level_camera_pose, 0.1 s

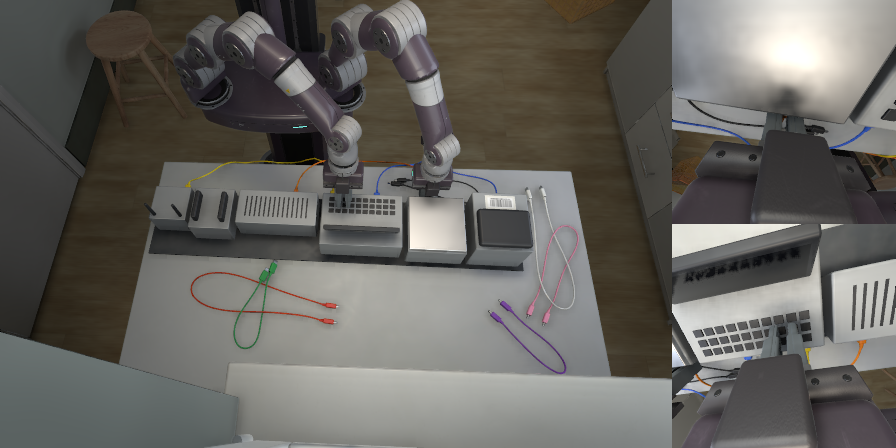R -2 1043 531, -1 97 -23, -100 1 6, 13. L 220 1094 573, 0 100 0, -100 0 5, 10. Base. Camera 1139, -2 91 41, 100 2 0
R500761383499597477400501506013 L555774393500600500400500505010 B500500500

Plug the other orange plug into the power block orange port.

R499766384499598479400501506012 L555774391500600500400500505005
